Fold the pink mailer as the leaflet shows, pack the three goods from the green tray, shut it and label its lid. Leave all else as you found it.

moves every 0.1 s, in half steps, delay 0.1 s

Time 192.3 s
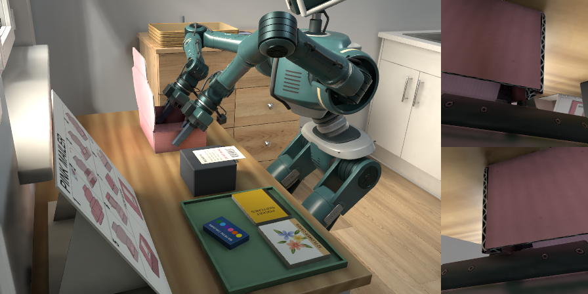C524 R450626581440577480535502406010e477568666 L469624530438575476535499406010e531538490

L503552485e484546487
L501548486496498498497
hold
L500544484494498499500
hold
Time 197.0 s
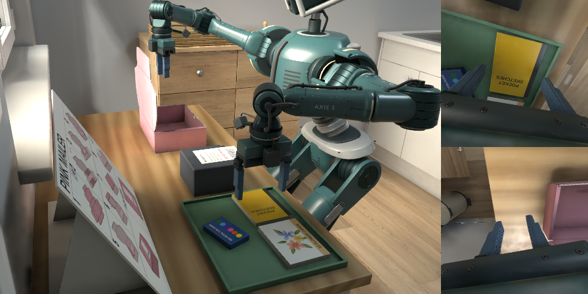C524 R452594609500600500552500415040e484555676 L525618454500600500592500539098e600563452

L503528495
L503534495
L500532497
L500526500e499514498
L500520500e502514499
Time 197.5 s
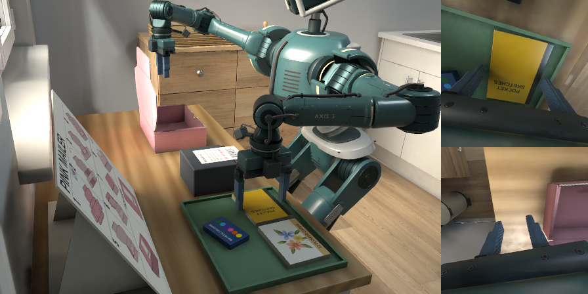C524 R452594610500600500552500414040e484555676 L526626453500600500592500539098e601566452

hold
L500502500
hold
hold
L500500500500500500486
hold
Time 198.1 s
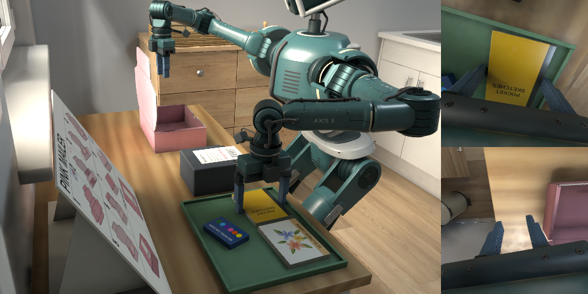C524 R452594609500600500552500414040e484555676 L526627453500600500592500539098e601567452

hold
hold
L500496500
L498466501500500500492
L497432505
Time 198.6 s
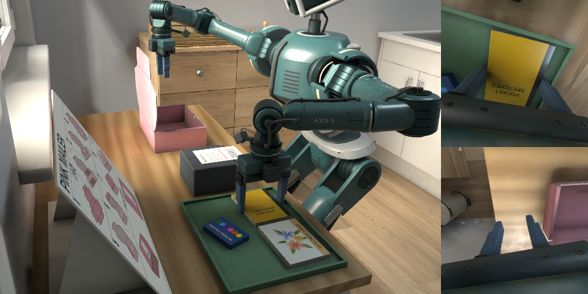C524 R452594609500600500552500414040e484555676 L526626453500600500592500539089e601566452

L492402512
L484394524
L464418548
L444450573
L428482591499502498500e415448511
